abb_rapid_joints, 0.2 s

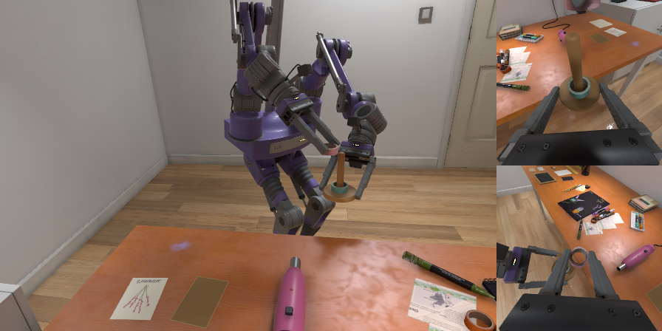R joints 30 18 102 50 48 117, 599 -398 212, 76 16 -62, 20 -98 0, 36. L joints -30 52 106 49 42 112, 599 -351 84, 31 -81 -51, -94 -35 0, 79. Torso joints 212. Camera 1058 -891 464, -78 48 -40, 55 83 -7
T_ROB_R: MoveAbsJ [29.9,18.4,101.7,49.9,47.9,117.0], vmax, fine, tool0;
T_ROB_R: g_MoveTo 36.4;
T_ROB_L: MoveAbsJ [-29.9,51.6,105.6,48.7,42.2,112.2], vmax, fine, tool0;
T_ROB_L: g_MoveTo 78.6;
Set_torso [212.1];

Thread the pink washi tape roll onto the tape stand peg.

T_ROB_R: MoveAbsJ [27.9,16.5,101.5,50.5,48.6,115.6], vmax, fine, tool0;
T_ROB_R: g_MoveTo 29.0;
T_ROB_L: MoveAbsJ [-29.9,51.6,105.6,48.8,42.1,112.2], vmax, fine, tool0;
T_ROB_L: g_MoveTo 69.0;
